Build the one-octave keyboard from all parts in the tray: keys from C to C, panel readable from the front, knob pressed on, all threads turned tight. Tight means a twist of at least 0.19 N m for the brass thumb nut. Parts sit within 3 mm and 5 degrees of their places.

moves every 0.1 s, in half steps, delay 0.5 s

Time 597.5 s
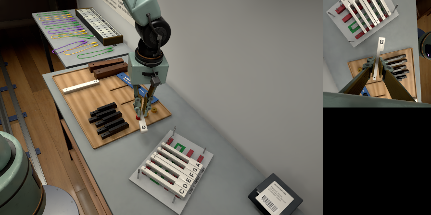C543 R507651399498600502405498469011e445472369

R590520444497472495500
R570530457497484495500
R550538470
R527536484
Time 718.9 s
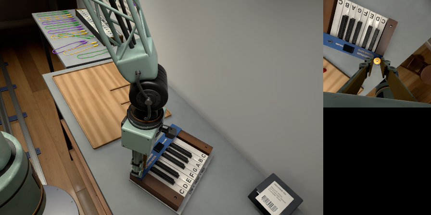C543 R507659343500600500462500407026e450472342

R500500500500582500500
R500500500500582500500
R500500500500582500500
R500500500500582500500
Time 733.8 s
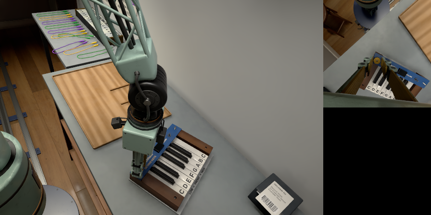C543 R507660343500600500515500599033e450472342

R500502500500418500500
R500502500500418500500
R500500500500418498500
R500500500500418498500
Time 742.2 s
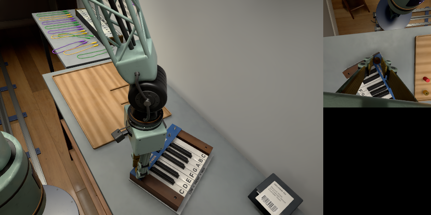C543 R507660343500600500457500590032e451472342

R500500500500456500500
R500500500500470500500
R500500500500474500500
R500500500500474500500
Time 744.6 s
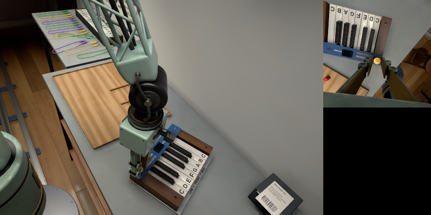C543 R507660343500600500461500408032e451472342

R500500500500582500500
R500500500500582500500
R500500500500582500490
R500500500500582500500
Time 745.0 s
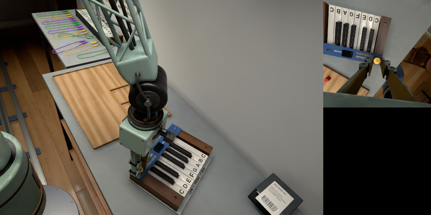C543 R507660343500600500446500416027e451472342

R500500500500578500500
R500500500500562500500
R500498500500540500500
R500498500500530500500
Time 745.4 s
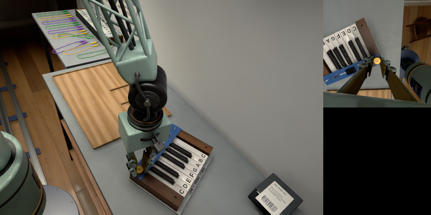C543 R507660343500600500407500463026e451472342

R500498500500528500500
R500498500500526500500
R500498500500526500500
R500498500500528500500
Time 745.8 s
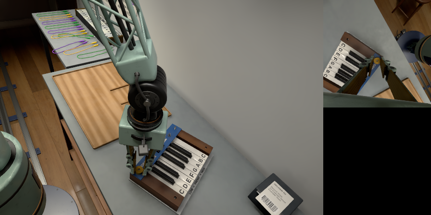C543 R507660343500600500401500513026e451472342

R500498500500544500500
R500498500500564500500
R500498500500570500500
R500498500500552500500
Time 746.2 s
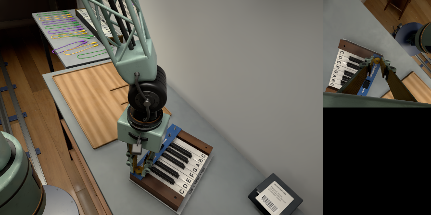C543 R507660343500600500405500533026e451472342

R500498500500534500500
R500498500500528500500
R500498500500528500500
R500498500500526500500
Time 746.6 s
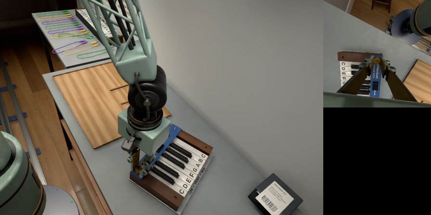C543 R507660343500600500424500565026e451472342

R500498500500526500500
R500498500500532500500
R500498500500552500500
R500498500500572500500
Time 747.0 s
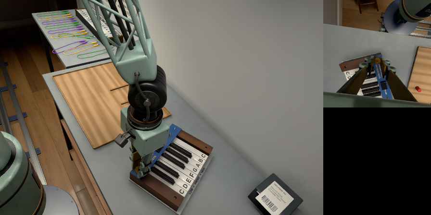C543 R507660343500600500445500583026e451472342

R500498500500580500500
R500498500500582500500
R500498500500574500500
R500498500500552500500
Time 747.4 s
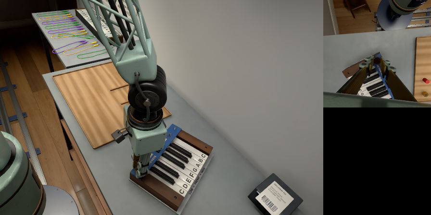C543 R507660343500600500466500594026e451472342

R500498500500534500500
R500498500500528500500
R500498500500528500500
R500498500500528500500
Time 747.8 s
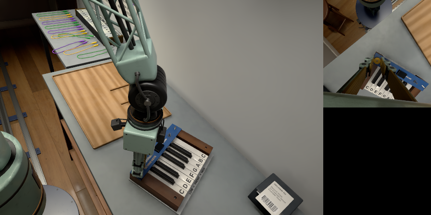C543 R507660343500600500524500597026e451472342

R500498500500526500500
R500498500500532500500
R500498500500552500500
R500498500500572500500
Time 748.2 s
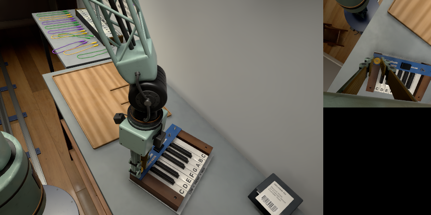C543 R507660343500600500549500587026e451472343

R500498500500580500500
R500498500500582500500
R500498500500572500500
R500498500500552500500
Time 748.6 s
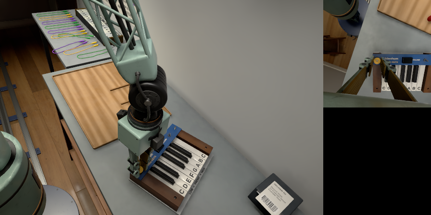C543 R507660343500600500569500573026e451472343

R500498500500534500500
R500498500500528500500
R500498500500528500500
R500498500500528500500
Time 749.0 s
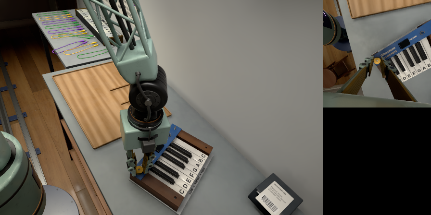C543 R507660343500600500597500522026e451472343

R500498500500526500500
R500498500500532500500
R500498500500552500500
R500498500500570500500
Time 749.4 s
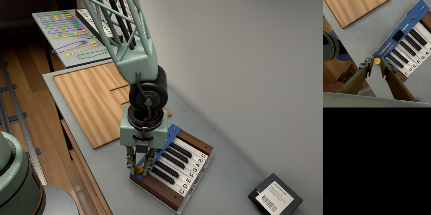C543 R507660343500600500600500496026e451472343

R500498500500580500500
R500498500500582500500
R500498500500574500500
R500498500500552500500
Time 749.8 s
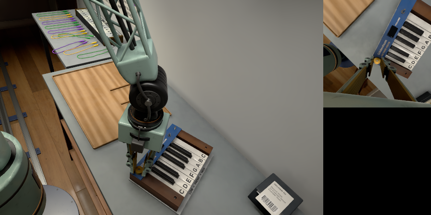C543 R507660343500600500596500472026e451472342

R500498500500534500500
R500498500500528500500
R500498500500528500500
R500498500500528500500
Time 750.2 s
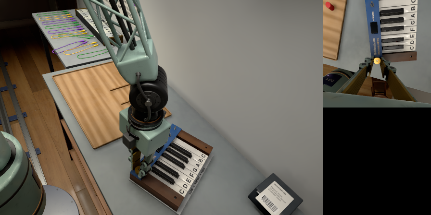C543 R507660343500600500564500424026e451472342

R500498500500526500500
R500498500500524500500
R500498500500514500500
hold
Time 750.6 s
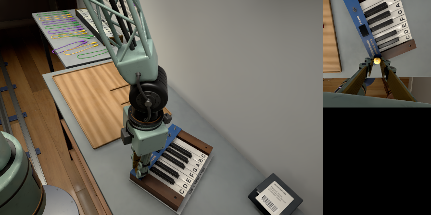C543 R507660343500600500541500409026e451472342

hold
R500498500500466500510
R500498500500432500506
R500498500500418500500
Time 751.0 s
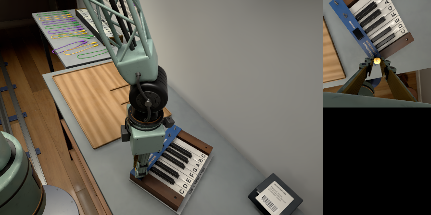C543 R507660343500600500524500403026e451472342

R500498500500416500500
R500500500500418500500
R500500500500418500500
R500500500500418500500
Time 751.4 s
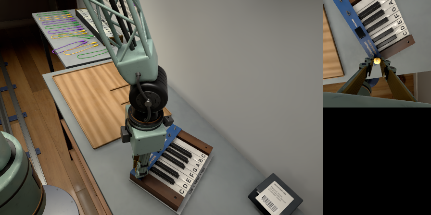C543 R507660343500600500539500408027e451472342

R500500500500418500500
R500502500500422500487
R500500500500472500500
R500500500500538500500
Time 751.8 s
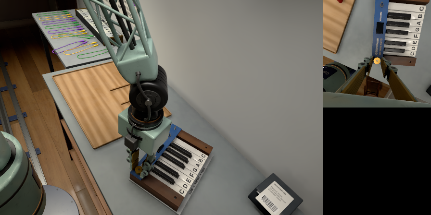C543 R507660343500600500585500447033e451472342

R500500500500576500500
R500500500500584500500
R500500500500584500500
R500500500500584500490
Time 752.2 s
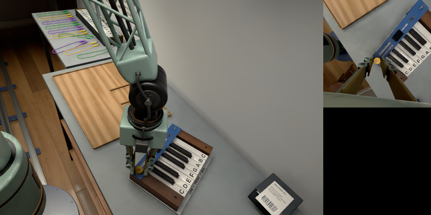C543 R507660343500600500600500501027e451472343

R500500500500584500500
R500500500500584500500
R500500500500582500500
R500498500500562500500
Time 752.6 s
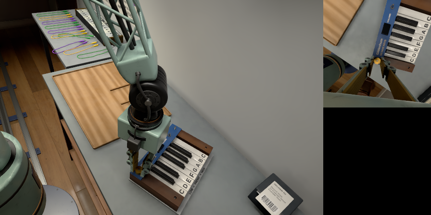C543 R507660343500600500587500450025e451472343

R500498500500530500500
hold
hold
R500498500500464500510
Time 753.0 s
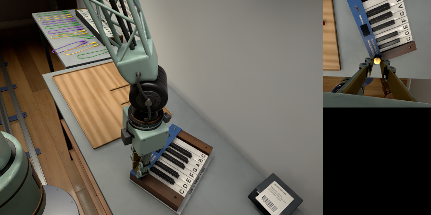C543 R507660343500600500541500409025e451472342

R500500500500430500507
R500500500500416500500
R500500500500416500500
R500500500500416500500
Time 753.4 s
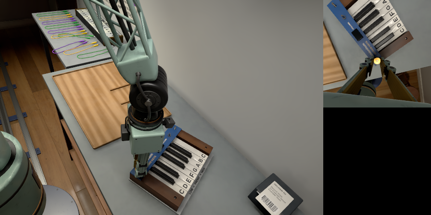C543 R507660343500600500522500402025e451472342

R500500500500418500500
R500500500500418500500
R500500500500418500500
R500500500500416500500
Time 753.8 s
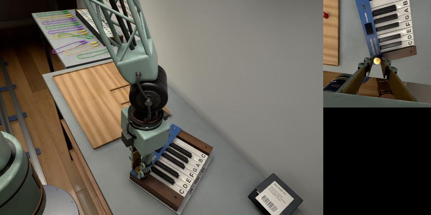C543 R507660343500600500565500424032e451472342

R500500500500416500500
R500500500500418500500
R500500498500418500500
R500502498500416500500
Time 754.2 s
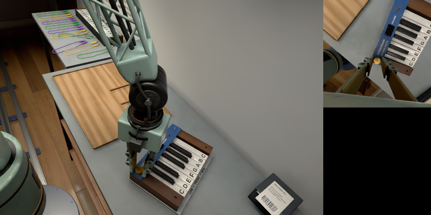C543 R507660343500600500597500475032e451472343

R500500500500416500500
R500500502500442500488
R500500500500506500500
R500500500500560500500
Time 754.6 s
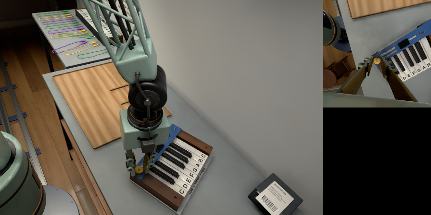C543 R507660343500600500593500536032e451472343

R500500500500582500500
R500500500500586500500
R500500500500586500500
R500500500500582500490
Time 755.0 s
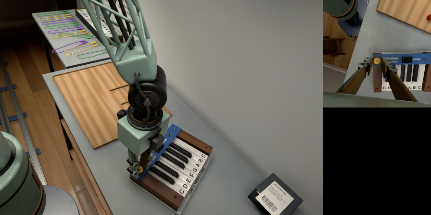C543 R507660343500600500567500575031e451472342

R500500500500480500500
hold
hold
hold
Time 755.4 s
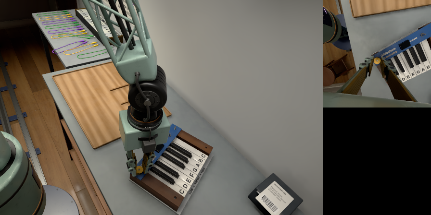C543 R507660343500600500597500526026e451472342

hold
R500500500500510500500
R500500500500520500500
R500500500500520500500
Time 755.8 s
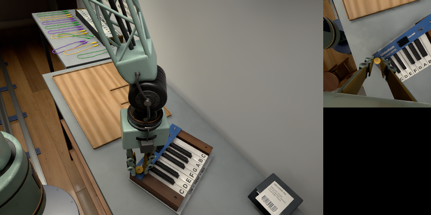C543 R507660343500600500597500526026e451472343

hold
hold
hold
hold
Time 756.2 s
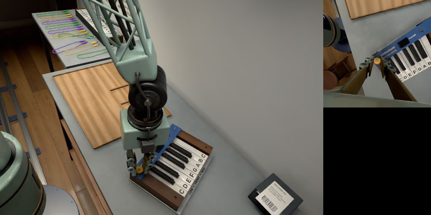C543 R507660343500600500597500524025e451472343

hold
R500502500
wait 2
R500500500500500500500
hold
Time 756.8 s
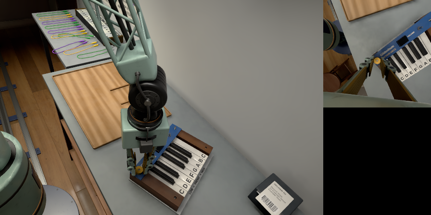C543 R507660343500600500598500519025e451472343

hold
hold
R500500500500500500510
R500500500500500500507
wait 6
R500486500500504500500
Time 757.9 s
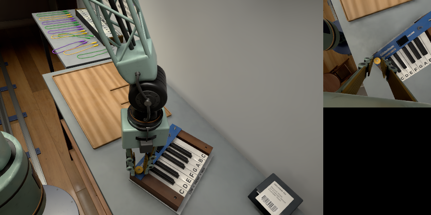C543 R507660343500600500598500519033e451472343

R501472506
R503462529500490500500
R509464556500474500500
R510472575500448500500
R511484581500422500505
R511492579502410502500
R508496572504406503500
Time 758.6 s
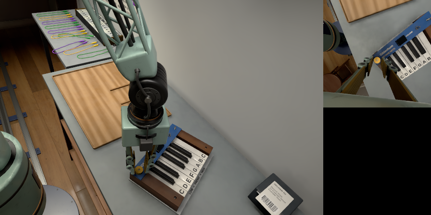C543 R507657343500600500598500517033e448471343

R509498566504406501500
R510500564504406501500
R508500564504408501500
R510502564504408501500
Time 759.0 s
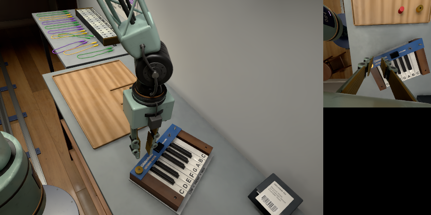C543 R509651357501600498586500551033e443469350

R508500564504408501500
R508502564504408501500
R508500564502410500500
R510502564502410500500
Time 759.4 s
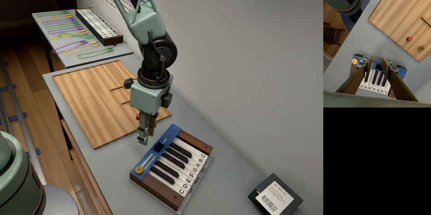C543 R511651370501600498542501591038e444470357

R510502562502410500500
R510500562504410501500
R508500562504410501500
R508502562504410501500
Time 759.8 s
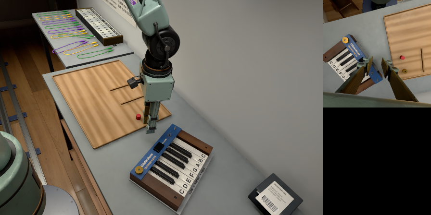C543 R513651385500600499467501594038e446471363

R508506562502412500500
R508508562502412500500
R508510562502412500500
R510514562502414500500
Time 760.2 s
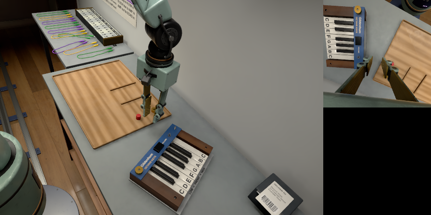C543 R515651397500600499420501560038e448473370

R511528569504418501500
R510540571504426501500
R507552556502450498500
R504554537502474498500
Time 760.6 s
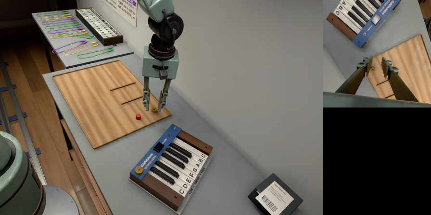C543 R517652412500600499400500490038e450476378

R501544516504490499500
R501532504
R498514498
hold
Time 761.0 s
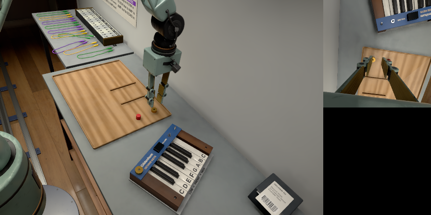C543 R519657426499600499424498435038e456482387

hold
hold
R500506500
R500510500500498500500
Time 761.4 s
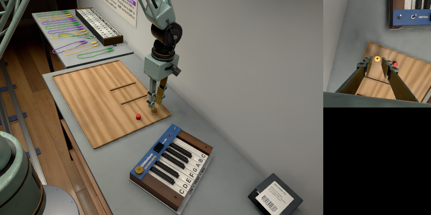C543 R519666431500600499433499426038e461487394

R500518500
R500520500
R500520500
R500516500
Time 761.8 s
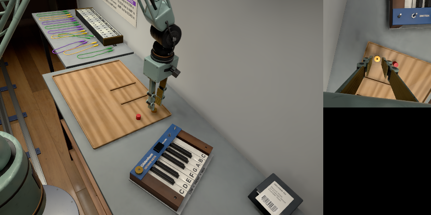C543 R519667431500600500432500426038e461487393

R500512500
R500508500
R500504500
R500502500500500500482
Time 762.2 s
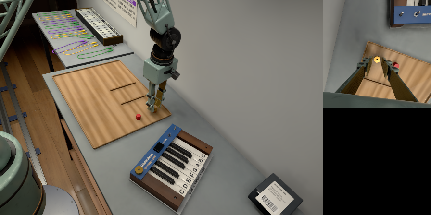C543 R519670431500600500433500426038e463489395

hold
hold
hold
hold
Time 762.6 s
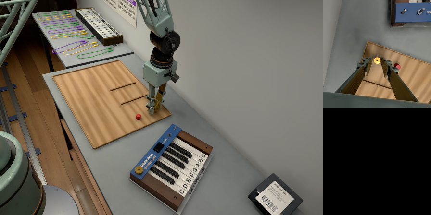C543 R519673431500600500433500426038e465490396

hold
hold
R500500500500500500490
hold
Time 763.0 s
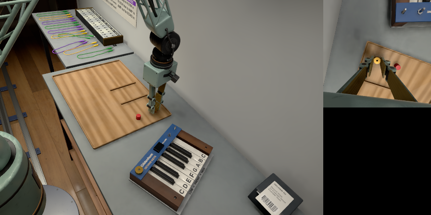C543 R519673431500600500433500426026e465490396

hold
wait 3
R500486500
R500470498
R501446494500494500500
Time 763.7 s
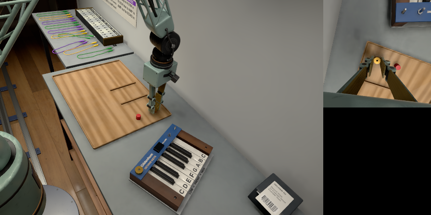C543 R519673431500600500433500426025e465490396

R506430489500484500500
R516418476500468500500
R527422460500456500500
R537442439500450502500
R545460424498448502500
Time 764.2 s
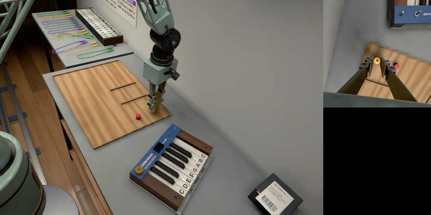C543 R519669431500600500433500426025e463489395

R553482414498446500500
R553494412498446500500
R551506415496452497500
R545510422496462497500
